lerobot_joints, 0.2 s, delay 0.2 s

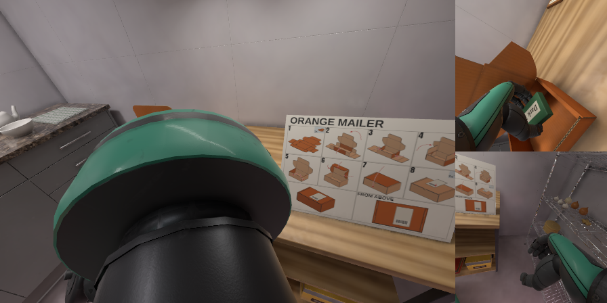R joints 2 66 8 124 85 -61 10, 442 -242 941, -5 36 -93, 92 37 9, 45, tips 15 17 124, 21 77 126, 4 77 125, -12 77 122, -27 80 109. L joints -39 4 101 111 61 -74 -43, -81 681 885, -21 25 -95, -75 -66 -1, 51, tips 15 -12 124, 20 -78 125, 4 -78 125, -13 -74 121, -28 -74 109. Torso joints 234. Base. Head 76 36. Camera 81 85 1298, 11 78 -61, 96 -24 -13
{"right_j1.pos": 2.4, "right_j2.pos": 65.9, "right_j3.pos": 8.3, "right_j4.pos": 123.7, "right_j5.pos": 84.6, "right_j6.pos": -60.5, "right_j7.pos": 10.3, "right_grip.pos": 47, "right_thumb_x.pos": 15.0, "right_thumb_y.pos": 16.9, "right_thumb_z.pos": 124.4, "right_index_x.pos": 21.0, "right_index_y.pos": 76.6, "right_index_z.pos": 125.6, "right_middle_x.pos": 3.8, "right_middle_y.pos": 76.8, "right_middle_z.pos": 125.2, "right_ring_x.pos": -12.4, "right_ring_y.pos": 77.4, "right_ring_z.pos": 121.5, "right_little_x.pos": -27.3, "right_little_y.pos": 79.6, "right_little_z.pos": 109.0, "left_j1.pos": -38.8, "left_j2.pos": 3.7, "left_j3.pos": 100.9, "left_j4.pos": 110.6, "left_j5.pos": 60.6, "left_j6.pos": -73.9, "left_j7.pos": -42.8, "left_grip.pos": 53, "left_thumb_x.pos": 14.8, "left_thumb_y.pos": -12.4, "left_thumb_z.pos": 124.4, "left_index_x.pos": 20.5, "left_index_y.pos": -78.1, "left_index_z.pos": 125.3, "left_middle_x.pos": 4.1, "left_middle_y.pos": -78.1, "left_middle_z.pos": 125.5, "left_ring_x.pos": -12.7, "left_ring_y.pos": -73.8, "left_ring_z.pos": 121.4, "left_little_x.pos": -27.6, "left_little_y.pos": -74.4, "left_little_z.pos": 109.3, "t1.pos": 233.9, "forward.pos": 0.0, "left.pos": 0.0, "turn_left.pos": 0.0, "pan.pos": 76.0, "tilt.pos": 36.1}

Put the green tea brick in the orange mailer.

{"right_j1.pos": 2.3, "right_j2.pos": 65.9, "right_j3.pos": 8.4, "right_j4.pos": 123.6, "right_j5.pos": 84.7, "right_j6.pos": -60.5, "right_j7.pos": 10.2, "right_grip.pos": 47, "right_thumb_x.pos": 15.1, "right_thumb_y.pos": 17.0, "right_thumb_z.pos": 124.4, "right_index_x.pos": 21.0, "right_index_y.pos": 76.7, "right_index_z.pos": 125.6, "right_middle_x.pos": 3.8, "right_middle_y.pos": 76.6, "right_middle_z.pos": 125.2, "right_ring_x.pos": -12.4, "right_ring_y.pos": 77.4, "right_ring_z.pos": 121.5, "right_little_x.pos": -27.3, "right_little_y.pos": 79.8, "right_little_z.pos": 108.9, "left_j1.pos": -38.5, "left_j2.pos": 6.0, "left_j3.pos": 101.0, "left_j4.pos": 106.9, "left_j5.pos": 53.2, "left_j6.pos": -71.9, "left_j7.pos": -35.0, "left_grip.pos": 38, "left_thumb_x.pos": 14.8, "left_thumb_y.pos": -33.4, "left_thumb_z.pos": 121.4, "left_index_x.pos": 20.5, "left_index_y.pos": -69.1, "left_index_z.pos": 124.3, "left_middle_x.pos": 3.9, "left_middle_y.pos": -68.2, "left_middle_z.pos": 123.2, "left_ring_x.pos": -12.6, "left_ring_y.pos": -71.3, "left_ring_z.pos": 120.9, "left_little_x.pos": -27.6, "left_little_y.pos": -74.2, "left_little_z.pos": 109.3, "t1.pos": 233.9, "forward.pos": 0.1, "left.pos": -0.2, "turn_left.pos": 0.0, "pan.pos": 76.0, "tilt.pos": 36.1}
